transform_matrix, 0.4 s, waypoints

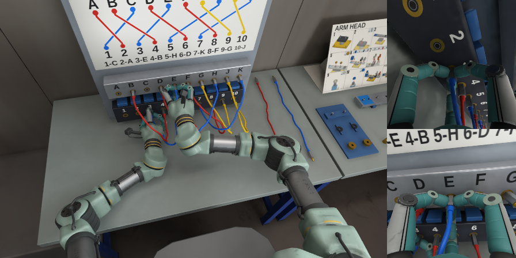R 721 -25 1045, 100 1 0, 0 -82 -57, 9, tips 0 -13 131, 10 5 131, -11 6 132. L 725 75 919, 99 -9 -6, 7 9 99, 9, tips 0 13 132, 11 -6 132, -10 -6 131. Base. Camera 95 76 1698, 55 -16 -82, -23 -97 3
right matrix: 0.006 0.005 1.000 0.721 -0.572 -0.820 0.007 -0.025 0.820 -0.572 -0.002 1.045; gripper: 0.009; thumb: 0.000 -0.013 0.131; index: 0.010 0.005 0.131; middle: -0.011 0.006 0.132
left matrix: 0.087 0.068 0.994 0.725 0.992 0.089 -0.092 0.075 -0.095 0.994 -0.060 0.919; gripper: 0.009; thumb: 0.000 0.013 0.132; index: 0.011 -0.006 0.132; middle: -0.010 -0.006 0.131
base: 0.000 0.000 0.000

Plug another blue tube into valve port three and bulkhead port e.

right matrix: 0.005 0.004 1.000 0.722 -0.573 -0.819 0.006 -0.025 0.819 -0.573 -0.002 1.044; gripper: 0.000; thumb: 0.000 -0.004 0.126; index: -0.004 -0.003 0.121; middle: 0.005 -0.003 0.120
left matrix: 0.085 0.074 0.994 0.727 0.992 0.091 -0.092 0.076 -0.097 0.993 -0.065 0.918; gripper: 0.000; thumb: 0.000 0.003 0.125; index: -0.004 0.003 0.120; middle: 0.004 0.002 0.121
